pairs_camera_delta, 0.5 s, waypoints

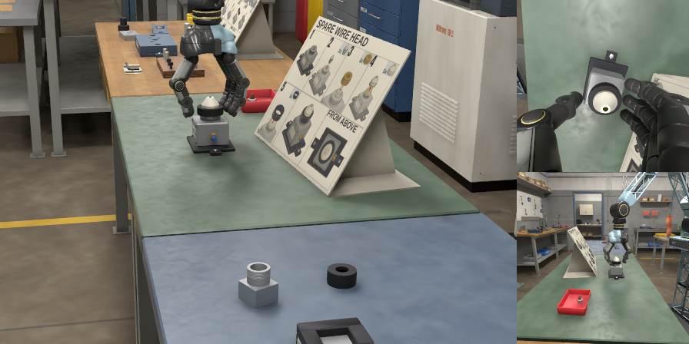R -106 -145 1849, 0 94 33, 92 -13 37, 67, tips 0 -46 176, 30 43 178, 0 44 178, -30 43 178. Camera 1436, 1 -95 -32

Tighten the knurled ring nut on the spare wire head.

position x=+3 y=+1 z=-1 rotation rx=+0.1 ry=-51.7 rz=-17.7 grip=-1 thumb thumb_x=+0 thumb_y=+0 thumb_z=+0 index index_x=+0 index_y=-1 index_z=-1 middle middle_x=+0 middle_y=+0 middle_z=+0 ring ring_x=+0 ring_y=+0 ring_z=+0
